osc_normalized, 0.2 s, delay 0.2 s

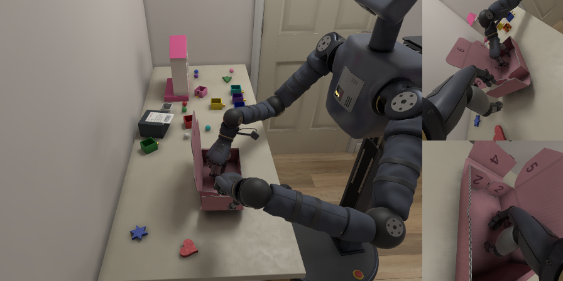R 546 -11 17, 5 -3 -100, 64 77 1, 35, tips 13 19 123, 23 70 124, 6 68 124, -10 42 56, -22 42 51. L 564 223 140, 22 -19 -96, -6 98 -21, 46, tips 15 -18 124, 24 -78 126, 6 -78 125, -10 -41 63, -22 -39 57. Base. Camera 699 831 849, -11 -78 -62, -99 16 -2

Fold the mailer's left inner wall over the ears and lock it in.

[0.000, 0.000, 0.000, 0.000, 0.000, 0.000, 0.58, 0.000, 0.000, 0.000, 0.000, 0.000, 0.000, 0.000, 0.000, 0.000, 0.000, 0.000, 0.000, 0.000, 0.000, 0.000, 0.012, 0.041, -0.027, -0.069, 0.069, 0.201, -0.08, 0.000, 0.000, 0.000, 0.000, 0.000, 0.000, 0.000, 0.000, 0.000, 0.000, 0.000, 0.000, 0.000, 0.000, 0.000, 0.000, 0.000, 0.000]
